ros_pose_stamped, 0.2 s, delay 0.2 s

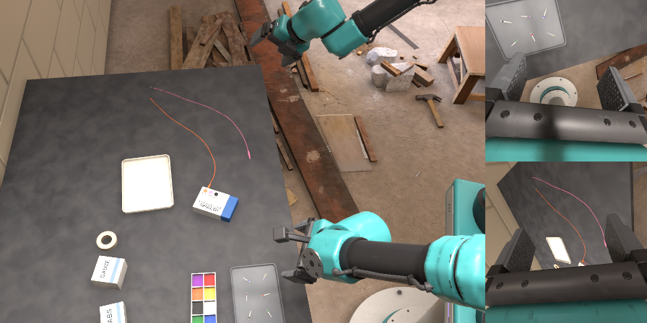R 703 -335 239, 62 -11 -78, -78 -17 -60, 94. L 521 173 160, 50 -15 -85, -4 -99 16, 94. Camera 530 608 1029, 15 -58 -80, -96 -26 1
right_pose: {position: {x: 0.7027, y: -0.3348, z: 0.2386}, orientation: {x: -0.711, y: 0.620, z: -0.285, w: 0.171}}
right_gripper: {position: 0.0940}
left_pose: {position: {x: 0.5210, y: 0.1734, z: 0.1601}, orientation: {x: 0.962, y: 0.002, z: 0.260, w: 0.081}}
left_gripper: {position: 0.0940}

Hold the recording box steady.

right_pose: {position: {x: 0.7238, y: -0.3549, z: 0.2239}, orientation: {x: -0.487, y: 0.826, z: -0.204, w: 0.199}}
left_pose: {position: {x: 0.5462, y: 0.1597, z: 0.1325}, orientation: {x: 0.964, y: -0.006, z: 0.263, w: 0.040}}
